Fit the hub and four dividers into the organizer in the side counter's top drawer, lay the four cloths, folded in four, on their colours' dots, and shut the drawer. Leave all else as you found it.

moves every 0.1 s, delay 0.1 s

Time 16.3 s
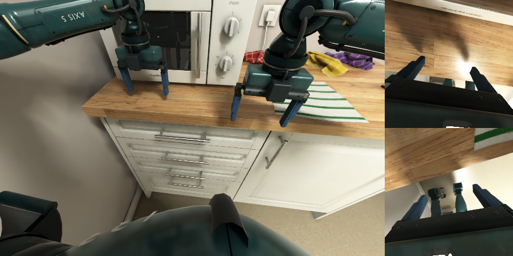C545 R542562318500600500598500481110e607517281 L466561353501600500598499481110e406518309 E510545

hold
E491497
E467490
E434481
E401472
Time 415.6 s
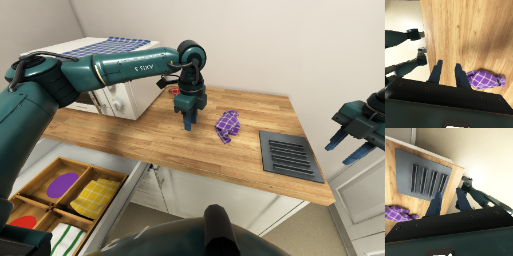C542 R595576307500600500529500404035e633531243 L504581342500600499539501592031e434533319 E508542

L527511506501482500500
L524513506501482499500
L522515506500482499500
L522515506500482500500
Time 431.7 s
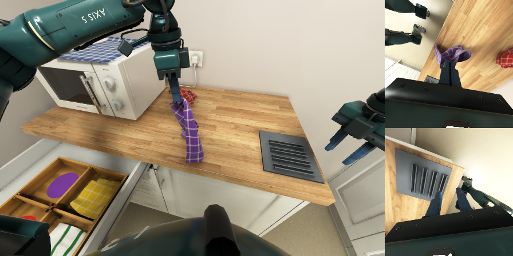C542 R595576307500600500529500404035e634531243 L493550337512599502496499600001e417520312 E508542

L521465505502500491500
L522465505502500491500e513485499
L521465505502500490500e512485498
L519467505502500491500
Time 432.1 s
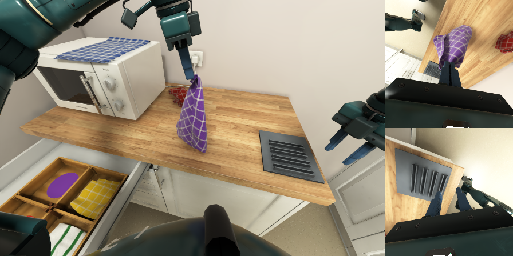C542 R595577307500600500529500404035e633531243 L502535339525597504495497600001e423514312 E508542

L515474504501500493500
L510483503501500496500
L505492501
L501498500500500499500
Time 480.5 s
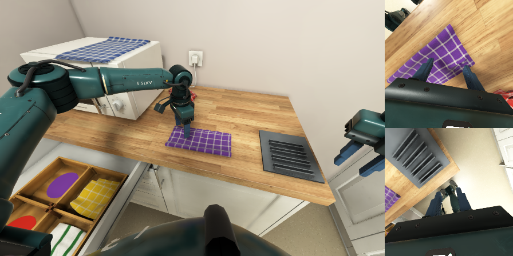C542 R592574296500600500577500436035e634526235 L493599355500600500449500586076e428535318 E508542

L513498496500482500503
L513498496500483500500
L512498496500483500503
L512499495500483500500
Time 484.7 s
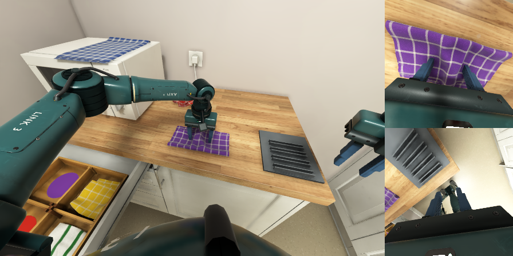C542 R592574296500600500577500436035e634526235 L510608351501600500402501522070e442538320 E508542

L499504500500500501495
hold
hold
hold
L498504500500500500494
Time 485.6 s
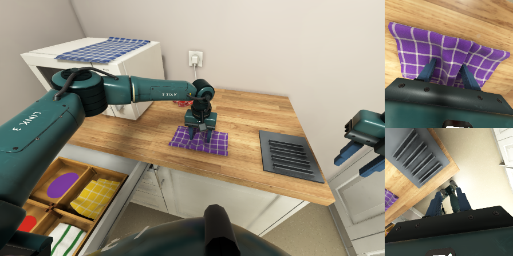C542 R592574296500600500577500436035e634526235 L510608351501600500403501522059e442538320 E508542

hold
hold
hold
L499504499500499501495
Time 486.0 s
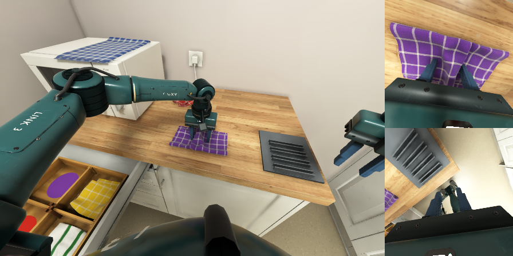C542 R592574296500600500577500436035e634526235 L510608351501600500403501522055e442538320 E508542

hold
hold
hold
L498504500500500500495
hold
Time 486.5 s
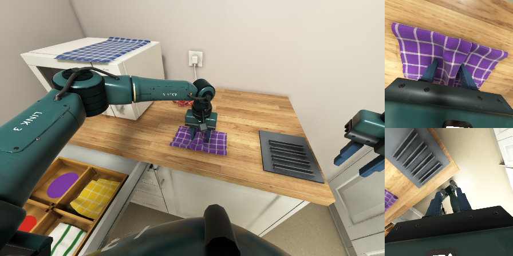C542 R592574296500600500577500436035e634526235 L510608351500600500402500522046e442538320 E508542

hold
L499504500499500501500
L499504500499500501495
hold
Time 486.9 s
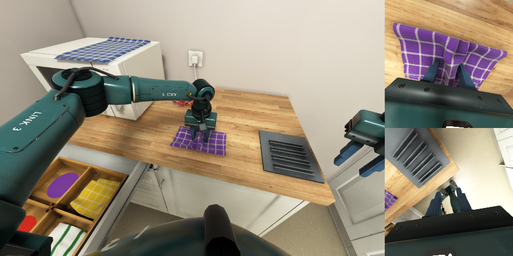C542 R592574296500600500577500436035e634526235 L510608351500600500402501522041e442538320 E508542

hold
hold
L499504500500500500494
hold
hold
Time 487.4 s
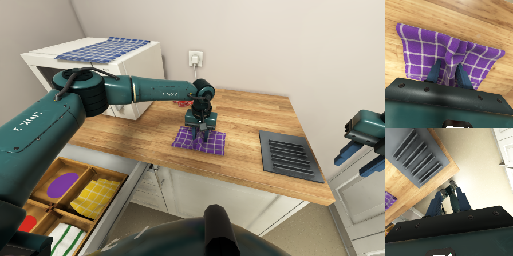C542 R592574296500600500577500436035e634526235 L510608351501600500402501522035e442538320 E508542

hold
L499504500500500501495
hold
hold
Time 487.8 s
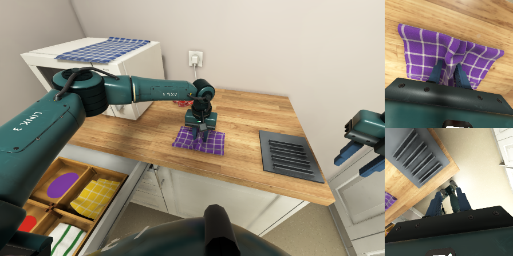C542 R592574296500600500577500436035e634526235 L510608351500600500402500522031e442538320 E508542

hold
L499504499499500500494
hold
hold
hold
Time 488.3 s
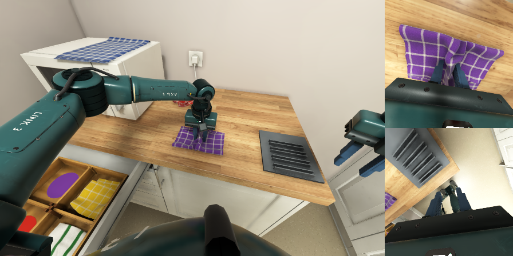C542 R592574296500600500577500436035e634526235 L510608351501600500402501522026e442538320 E508542

L499504500500500501494
hold
L499504500500500500494
hold
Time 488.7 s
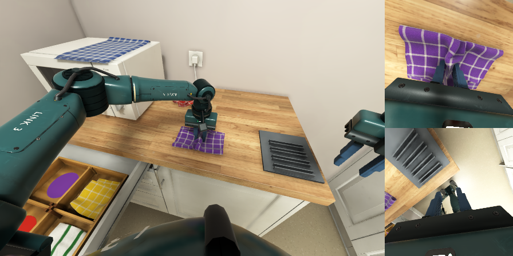C542 R592574296500600500577500436035e634526235 L510608351500600500403500522016e442538320 E508542

hold
hold
L499504500499500501494
hold
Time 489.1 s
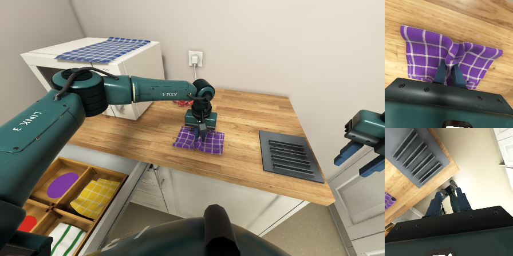C542 R592574296500600500577500436035e634526235 L510608352500600500403500522010e442538320 E508542

hold
hold
L499504499500499500495
L499505499500499500495
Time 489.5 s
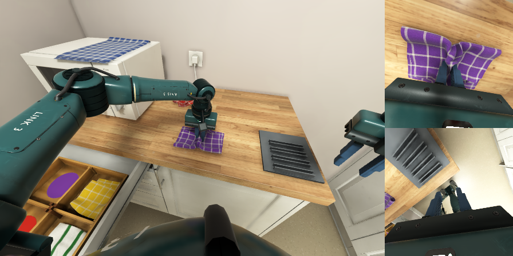C542 R592574296500600500577500436035e634526235 L510608351500600500403500522007e442538320 E508542

hold
L499504499
hold
L500504499499500500490
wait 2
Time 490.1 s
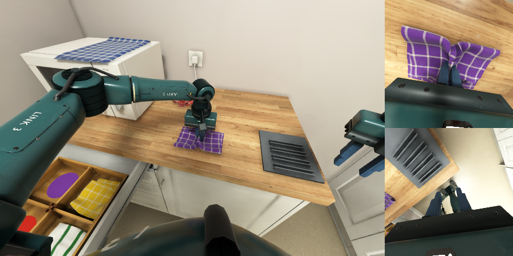C542 R592574296500600500577500436035e634526235 L509608351500600500402501522004e442538320 E508542

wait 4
L499498499
L499490500
L500480501
L500473500
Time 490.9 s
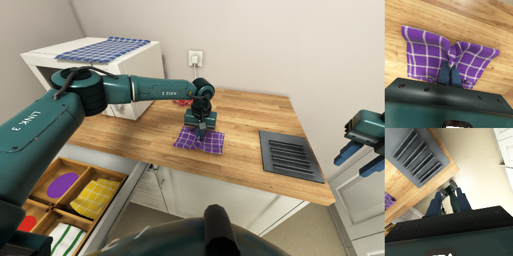C542 R592574296500600500577500436035e634526234 L509605351500600499402501522004e442536320 E508542

L500472499
L500472500
L500471500
L500471499
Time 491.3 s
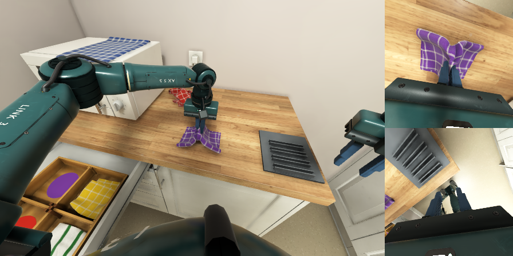C542 R592574296500600500577500436035e634526234 L509593351500600499402501522004e441530319 E508542

L500474494500497501500
L500477488501494501500
L500479483500493500500
L500480482500493500500
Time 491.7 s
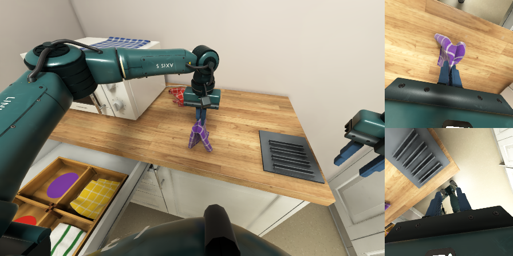C542 R592574296500600500577500436035e634526234 L509584349500600500402500518004e440526319 E508542

L499483486500494500500
L500489489500495500500
L500494495
hold
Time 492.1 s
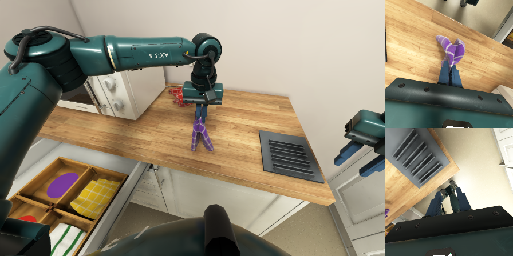C542 R592574296500600500577500436035e634526234 L509576342500600500400500509004e438522317 E508542

L500500500
hold
hold
hold
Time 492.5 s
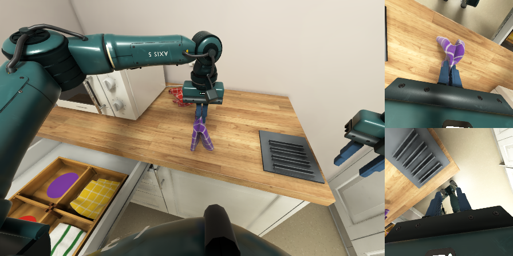C542 R592574296500600500577500436035e634526234 L509576342500600500400500509004e437522317 E508542

hold
hold
hold
hold
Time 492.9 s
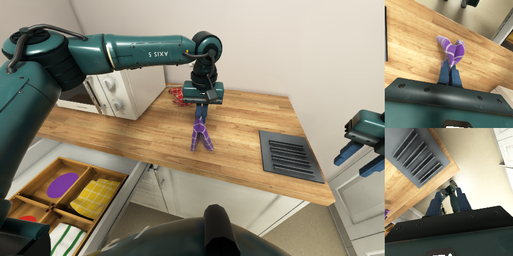C542 R592574296500600500577500436035e634526234 L509576342500600500400500509004e438522317 E508542

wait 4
B501500503
B502499512
B503497524
B505496536
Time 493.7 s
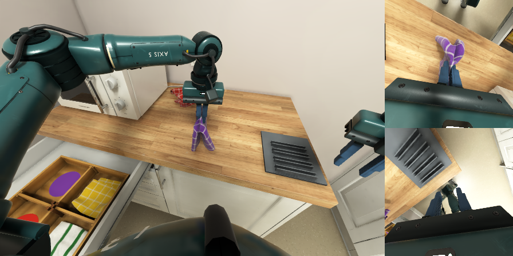C542 R592574296500600500577500436035e634526233 L509576342500600500400500509004e438522318 E508542

B507495547
B508494556
B509494564
B510493570
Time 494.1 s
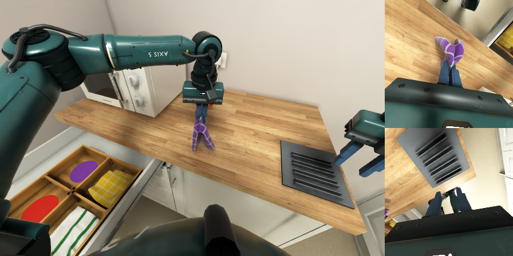C542 R592574296500600500577500436035e634526234 L509576342500600500400500509004e437522317 E508542

B511493575
B511492580
B511492579
B512492580
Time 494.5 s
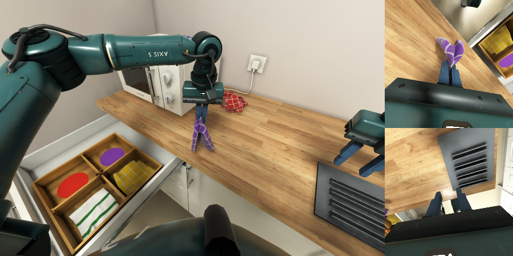C542 R592574296500600500577500436035e634526234 L509576342500600500400500509004e437522317 E508542

B512493577
B510493572
B509494565
B508494558
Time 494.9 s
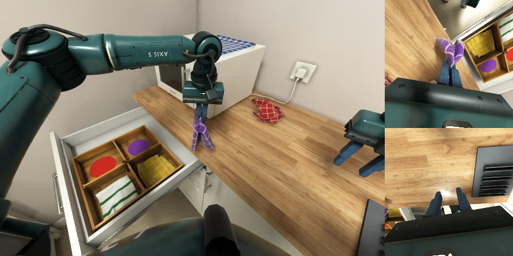C542 R592574296500600500577500436035e634526230 L509576342500600500400500509004e439522318 E508542

R500500500 L500500500 B507495548
B505496537
B504497526
B502499514
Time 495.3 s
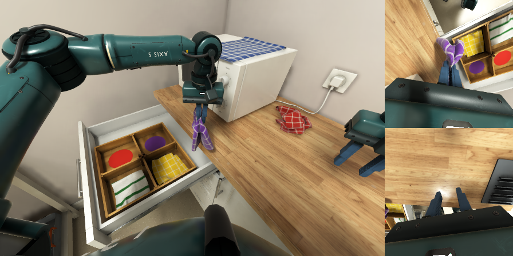C542 R592574296500600500577500436035e634526233 L509576342500600500400500509004e438522318 E508542

hold
hold
hold
hold
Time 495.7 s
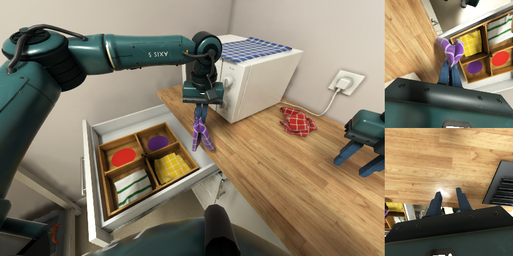C542 R592574296500600500577500436035e634526235 L509576342500600500400500509004e437522318 E508542

hold
hold
hold
hold
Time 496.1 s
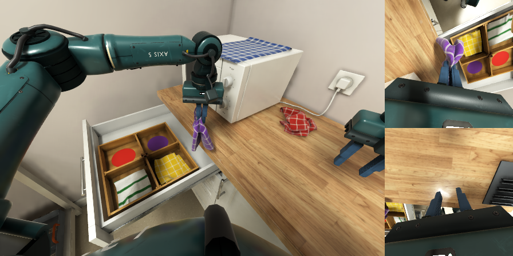C542 R592574296500600500577500436035e634526234 L509576342500600500400500509004e437522318 E508542

hold
hold
L499500501
L495502509500497499500
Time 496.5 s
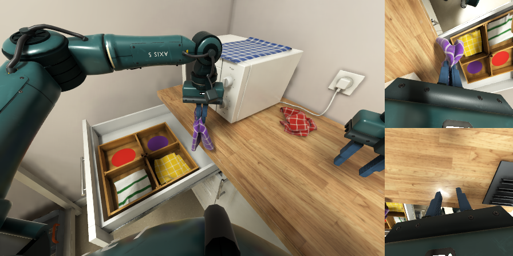C542 R592574296500600500577500436035e634526234 L509576342500600500400500509004e437522317 E508542

L489503518500493498500
L483505528501489497500
L479506535501487497500
L478506539501486496500
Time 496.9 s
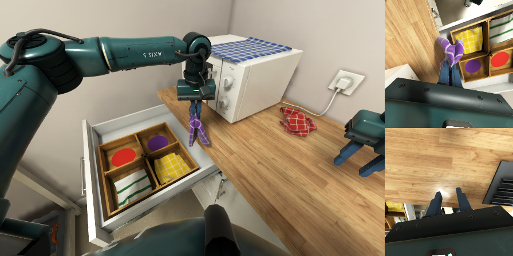C542 R592574296500600500577500436035e634526234 L503578353504600501400504494004e434524318 E508542

L478506539501486496500
L477507540502485496500
L477507539502485496500
L478507539501486496500
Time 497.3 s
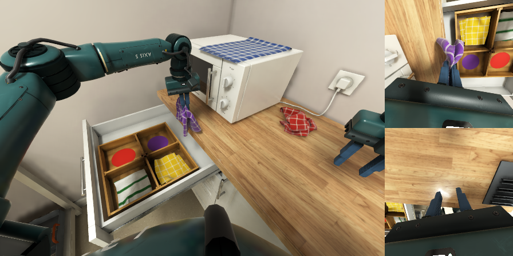C542 R592574296500600500577500436035e634526234 L493581370509599504404510473004e431528318 E508542

L478506539501486497500
L478506539502486497500
L479506537502487497500
L483504530501489497500
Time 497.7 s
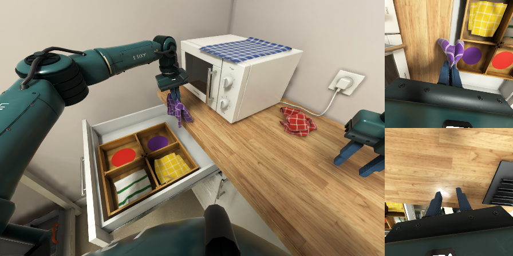C542 R592574296500600500577500436035e634526234 L484583386514599507412515455004e435532319 E508542

L488503520501492498500
L494502511
hold
hold
